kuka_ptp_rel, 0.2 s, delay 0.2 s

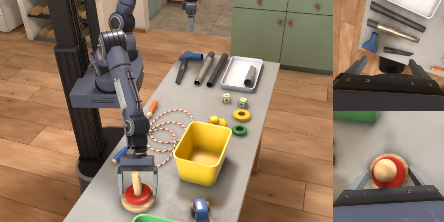R joints 55 36 -15 74 -27 25 -136, 283 -794 798, 2 -53 -85, -100 -4 0, 103. L joints -25 20 1 90 -19 79 30, 433 107 1009, 0 0 -100, 0 -100 0, 110. Torso joints 428. Base. Camera 509 -1664 1778, -10 80 -59, 99 9 -5

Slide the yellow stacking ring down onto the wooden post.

R: PTP_REL {A1 -3.33, A2 -5.96, A3 -1.07, A4 4.80, A5 -1.78, A6 1.92, A7 1.19}
